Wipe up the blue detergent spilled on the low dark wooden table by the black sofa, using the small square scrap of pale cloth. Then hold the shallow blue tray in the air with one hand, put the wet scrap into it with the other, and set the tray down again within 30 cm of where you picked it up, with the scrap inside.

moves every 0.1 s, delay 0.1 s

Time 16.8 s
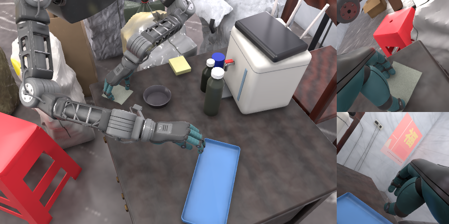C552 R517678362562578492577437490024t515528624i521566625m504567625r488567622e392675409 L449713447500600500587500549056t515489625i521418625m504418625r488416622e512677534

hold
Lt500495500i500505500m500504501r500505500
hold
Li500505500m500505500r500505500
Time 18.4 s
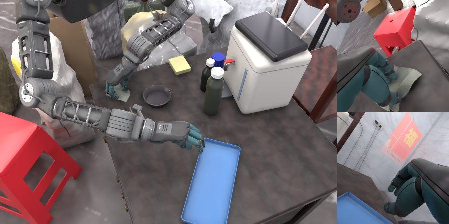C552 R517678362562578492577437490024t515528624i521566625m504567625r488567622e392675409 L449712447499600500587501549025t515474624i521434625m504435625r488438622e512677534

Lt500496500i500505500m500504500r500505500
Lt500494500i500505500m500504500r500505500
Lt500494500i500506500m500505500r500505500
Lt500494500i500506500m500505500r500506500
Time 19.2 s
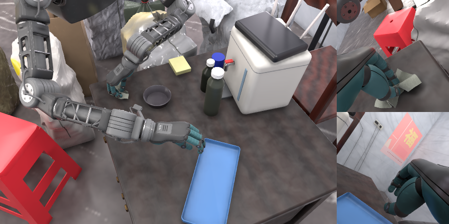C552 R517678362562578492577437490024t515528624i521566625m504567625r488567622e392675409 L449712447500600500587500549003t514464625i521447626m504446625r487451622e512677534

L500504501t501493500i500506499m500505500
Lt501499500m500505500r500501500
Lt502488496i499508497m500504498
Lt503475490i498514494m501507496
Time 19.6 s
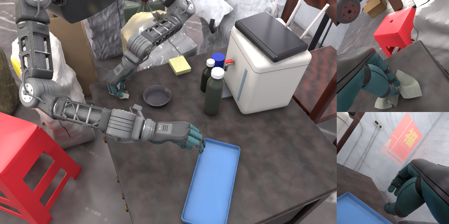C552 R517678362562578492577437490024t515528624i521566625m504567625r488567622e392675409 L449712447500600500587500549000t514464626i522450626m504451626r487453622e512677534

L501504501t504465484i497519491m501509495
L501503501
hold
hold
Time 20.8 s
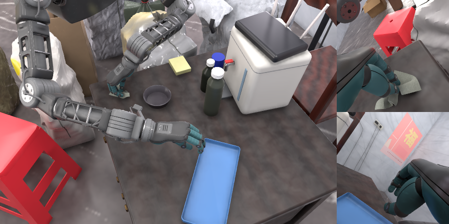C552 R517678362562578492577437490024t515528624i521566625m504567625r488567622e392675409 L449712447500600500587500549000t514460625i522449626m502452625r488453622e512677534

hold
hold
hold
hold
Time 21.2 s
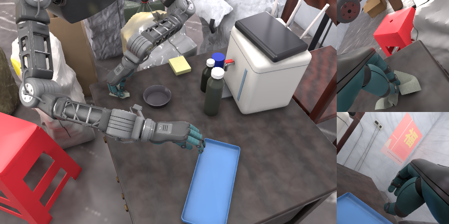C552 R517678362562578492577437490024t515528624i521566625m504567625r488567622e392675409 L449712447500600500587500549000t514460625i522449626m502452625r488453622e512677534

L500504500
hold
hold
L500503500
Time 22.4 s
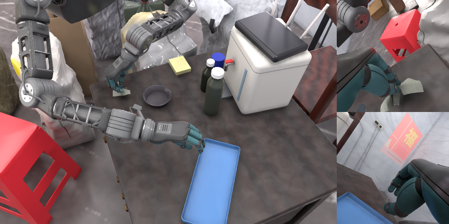C552 R517678362562578492577437490024t515528624i521566625m504567625r488567622e392675409 L450701442502599489589503546000t515461625i523450626m504452626r488453622e513674532

L510494468481504498500t503474489
L510499468481505497500t503475490
L511501467482505497500i495514494m502507496
L511503467482505497500
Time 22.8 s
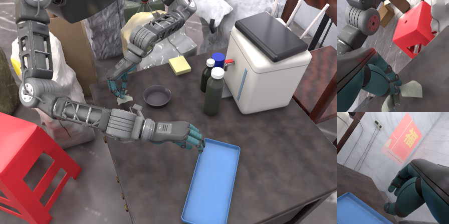C552 R517678362562578492577437490024t515528624i521566625m504567625r488567622e392675409 L455698428504593464591511539000t514461625i525451625m503452626r488453622e513674531

L512507465481504497500
L512512464481504497500
L510514469485503498500t506475490
L507514476489502499500
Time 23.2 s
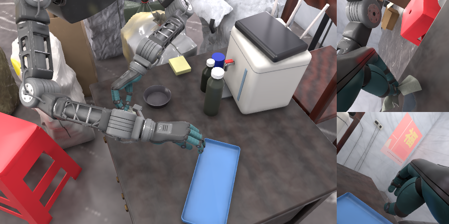C552 R517678362562578492577437490024t515528624i521566625m504567625r488567622e392675409 L460701413505581441594516530000t511461625i517450625m505450626r487453622e510676530

L504509487494501499500
L502504495
hold
hold
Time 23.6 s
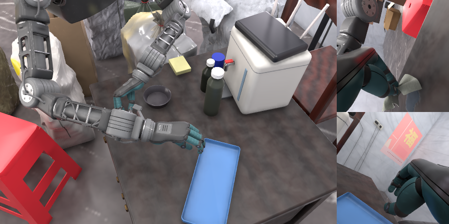C552 R517678362562578492577437490024t515528624i521566625m504567625r488567622e392675409 L461703408505576436595517527000t511462625i517450625m505450626r488453622e507678529

hold
hold
hold
hold
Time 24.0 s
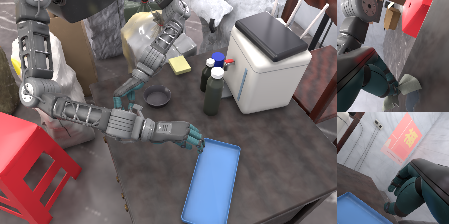C552 R517678362562578492577437490024t515528624i521566625m504567625r488567622e392675409 L461703408505576436595517528000t511462625i517450625m505450626r488453622e507678529

hold
L499511501
L499521501
L498523502
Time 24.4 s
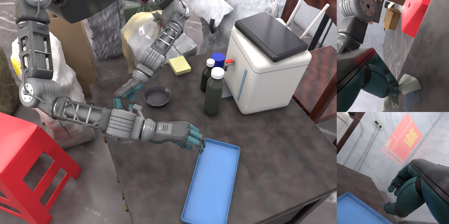C552 R517678362562578492577437490024t515528624i521566625m504567625r488567622e392675409 L461706408505577436595517528000t511462625i517450625m505450626r487453622e507678529

L498516501499501500500
L499510501
L501504499
L502500498
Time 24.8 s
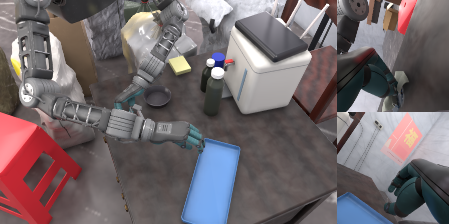C552 R517678362562578492577437490024t515528624i521566625m504567625r488567622e392675409 L460712409504576435595517527000t511462625i517450625m505450626r487453622e505681530

L503499496
L504499495
L505497494
L507488495
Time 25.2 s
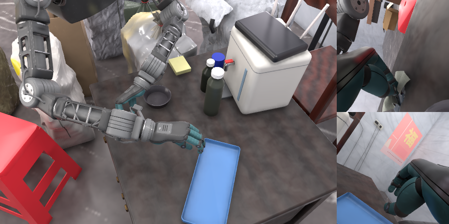C552 R517678362562578492577437490024t515528624i521566625m504567625r488567622e392675409 L462712407505576435595517527000t511462625i517450625m505450626r488453622e504680529

L510479496
L515488497
L518504498
L513515499
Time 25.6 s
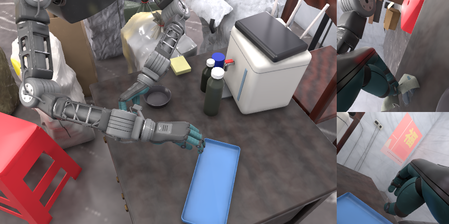C552 R517678362562578492577437490024t515528624i521566625m504567625r488567622e392675409 L466707406505576435595517527000t511462625i517450625m505450626r488453622e506678528

L506515499
L501510499
L500504499
L498500498
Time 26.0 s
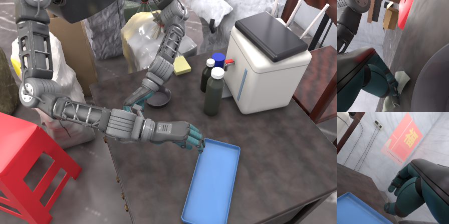C552 R517678362562578492577437490024t515528624i521566625m504567625r488567622e392675409 L469712405504576435595517527000t511462625i517450625m505450626r487453622e505679528

L497500498
L495500496e501495495
L494498495e503491494
L497487493e507484491
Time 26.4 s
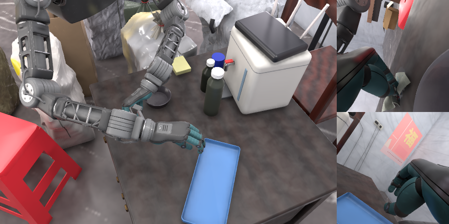C552 R517678362562578492577437490024t515528624i521566625m504567625r488567622e392675409 L468712404505576435595517527000t511462625i517450625m505450626r488453622e505678527

L502479491e510479490
L507488487e506480487
L508505484e498486485
L506515488e495491488
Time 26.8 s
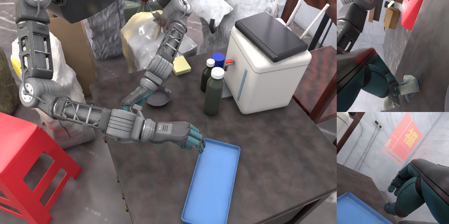C552 R517678362562578492577437490024t515528624i521566625m504567625r488567622e392675409 L469707400504576435595517527000t511462625i517450625m505450626r487453622e507671523

L502515493e497494493
L501510499e501495497
Le503495499
L500500502
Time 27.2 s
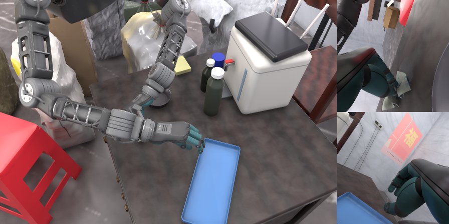C552 R517678362562578492577437490024t515528624i521566625m504567625r488567622e392675409 L469712397504576435595517527000t511462625i517450625m505450626r487453622e506668520

L498500503e506495501
L495501506e508494502
L494498507e509493503
L493488505e509490501
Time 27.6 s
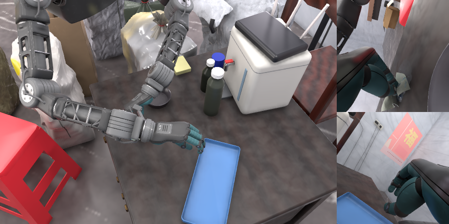C552 R517678362562578492577437490024t515528624i521566625m504567625r488567622e392675409 L468712399504576435595517527000t511462625i517450625m505450626r488453622e509666520

L492480502
L487487499
L483503499
L486515499
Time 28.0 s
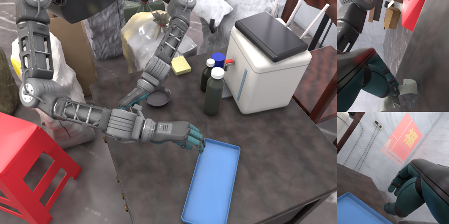C552 R518677362562578492577437490024t515528624i521566625m504567625r488567622e392675409 L464707399504576435595517527000t511462625i517450625m505450626r487453622e511662520

L492515500
L498510500
L501504501
L504501502
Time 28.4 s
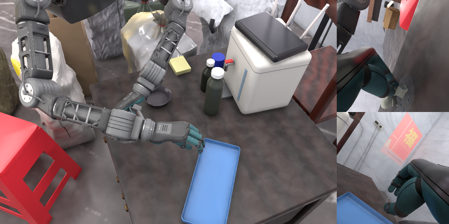C552 R517678362562578492577437490024t515528624i521566625m504567625r488567622e392675409 L461712399504576435595517527000t511462625i517450625m505450626r487453622e508665519

L505500504
L506500505
L507500506
L508501506
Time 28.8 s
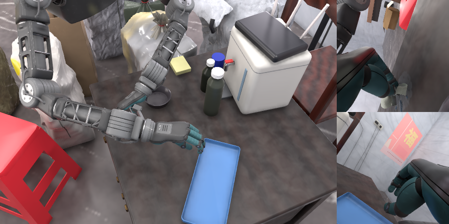C552 R517678362562578492577437490024t515528624i521566625m504567625r488567622e392675409 L463712401504576435595517527000t511462625i517450625m505450626r488453622e510665520

L507501505
L504500503
hold
hold
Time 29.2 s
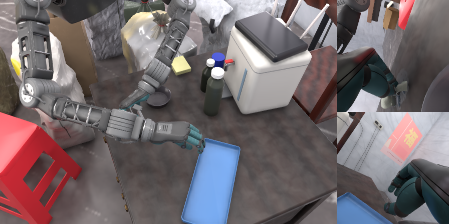C552 R517678362562578492577437490024t515528624i521566625m504567625r488567622e392675409 L465712403504576435595517527000t511462625i517450625m505450626r487453622e512666523

hold
hold
hold
R500504498500500501500 L500490501
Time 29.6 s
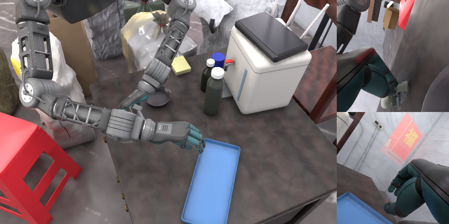C552 R517678362562578492577437490024t515528624i521566625m504567625r488567622e392675409 L465712402504576435595517527000t511462625i517450625m505450626r487453622e512666523

R499509496500500503500 L502478501
R499516493501500506500 L507462502501503497500
R500520491501500507500 L513452505502506495500
R500523489501499508500 L521447508502510492500
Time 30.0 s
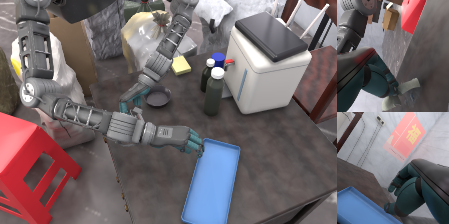C552 R517682360558581493581442490024t515528624i521566625m504567625r488567622e393675409 L467701403505576436596515524000t511462625i517450625m505450626r488453622e514662523

R499522489501499508500 L526452511502512490500
R499519492501500507500 L523461511502512491500
R499514494500500505500 L518472508502509493500
R499508497 L509485504501505496500
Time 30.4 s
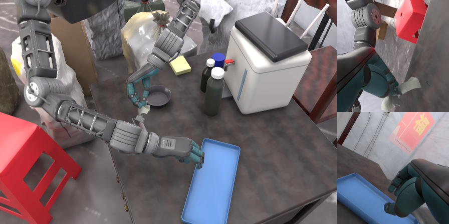C552 R516691356550587494586450490024t515528624i521566625m504567625r488567622e397673408 L476683408504577437600503510000t511462625i517450625m505450626r488453622e520651523

R499503498500500501500
hold
L500500500
hold
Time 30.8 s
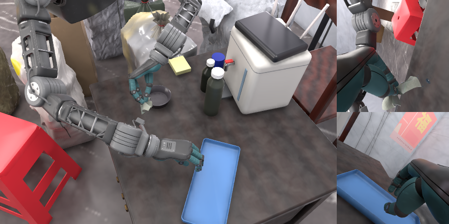C552 R516692356548587494587451490024t515528624i521566625m504567625r488567622e398673408 L477681408504577437600500507000t511462625i517450625m505450626r487453622e521648523

hold
hold
hold
hold
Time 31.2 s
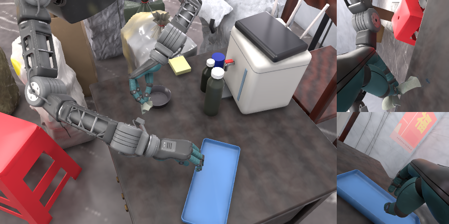C552 R516692356548587494587451490024t515528624i521566625m504567625r488567622e398673408 L478681408504577437600500507000t511462625i517450625m505450626r488453622e521648523

hold
hold
hold
hold
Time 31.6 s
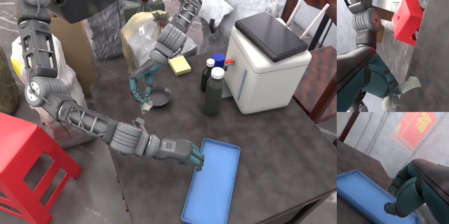C552 R516692356548587494587451490024t515528624i521566625m504567625r488567622e398673408 L478681408504577437600500507000t511462625i517450625m505450626r488453622e521648523

hold
hold
hold
hold
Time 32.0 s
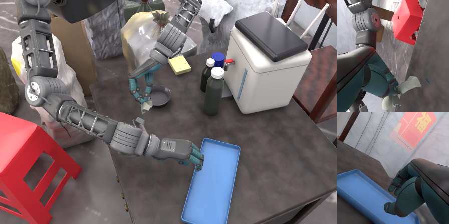C552 R516692356548587494587451490024t515528624i521566625m504567625r488567622e398673408 L477681408504577437600500507000t511462625i517450625m505450626r488453622e521648523

hold
hold
hold
hold
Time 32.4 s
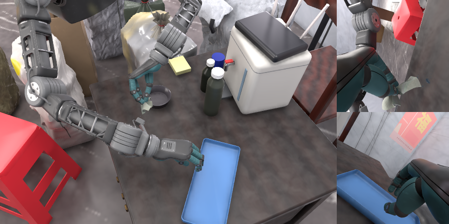C552 R516692356548587494587451490024t515528624i521566625m504567625r488567622e398673408 L477681408504577437600500507000t511462625i517450625m505450626r487453622e521648523

hold
hold
hold
L497509497500498502500e498502499
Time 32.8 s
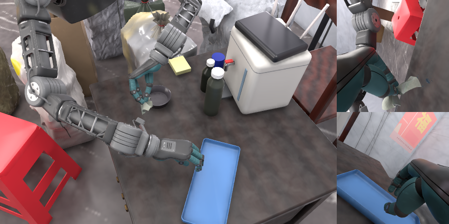C552 R516692356548587494587451490024t515528624i521566625m504567625r488567622e398673408 L477681408504577437600500507000t511462625i517450625m505450626r487453622e521648523

L494520493499495505500e496509499
L491531488499491507500e491519498
L489538485498489509500e488525498
L489542485498489509500e485528498
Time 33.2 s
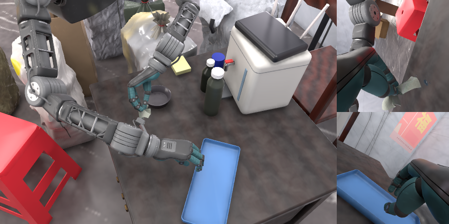C552 R516692356548587494587451490024t515528624i521566625m504567625r488567622e398672408 L475689405504577437599507516000t511462625i517450625m505450626r488453622e519652523

L490543488498490508500e484528499
L494538492498494505500e486524500
L497532496499497502500
L500525499
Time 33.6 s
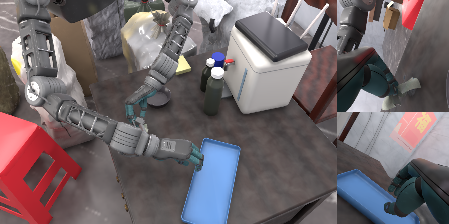C552 R516692356548587494587451490024t515528624i521566625m504567625r488567622e398672408 L472706400504576435595517526000t511462625i517450625m505450626r487453622e513662522

L500518500
L501510500
hold
hold
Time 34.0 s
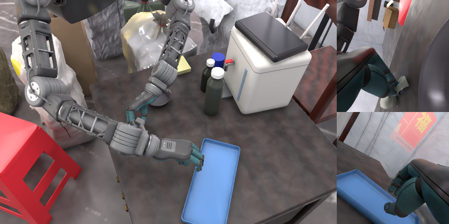C552 R516692356548587494587451490024t515528624i521566625m504567625r488567622e398673408 L472712400504576435595517527000t511462625i517450625m505450626r488453622e510667522

hold
hold
hold
hold
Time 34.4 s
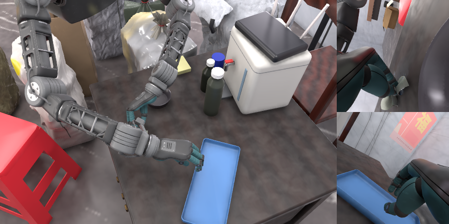C552 R516692356548587494587451490024t515528624i521566625m504567625r488567622e398673408 L472712400504576435595517527000t511462625i517450625m505450626r487453622e510667522

L500498500
L500486500
L499475499
L492478492e502483491
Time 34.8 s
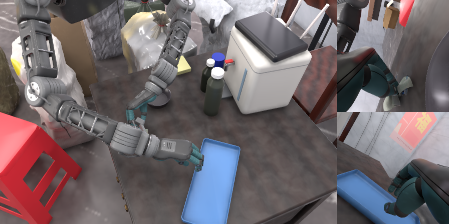C552 R516692356548587494587451490024t515528624i521566625m504567625r488567622e398673408 L472709400504576435595517527000t511462625i517450625m505450626r487453622e511666522

L484490484e491484482
L477498478e481489477
L477501479e478495479
R499500500 L486508487
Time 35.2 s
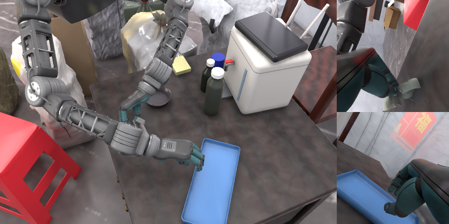C552 R516692356548587494587451490024t515528624i521566625m504567625r488567622e398672408 L465705394504576435595517527000t511462625i517450625m505450626r487453622e508660516

L495515496
L501519500
L501517501
L500510500
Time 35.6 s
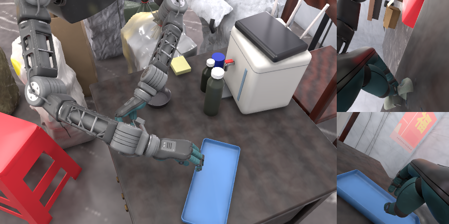C552 R516692356548587494587451490024t515528624i521566625m504567625r488567622e398672408 L463711392504576436595517527000t511462625i517450625m505450626r487453622e502662513

hold
hold
hold
hold
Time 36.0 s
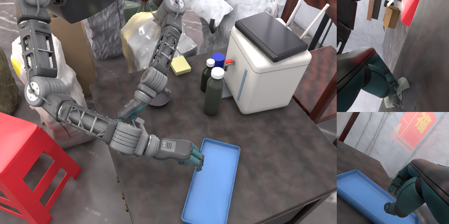C552 R516692356548587494587451490024t515528624i521566625m504567625r488567622e398672408 L463712391504576435595517527000t511462625i517450625m505450626r488453622e501664513

hold
hold
L500499500
L501492500
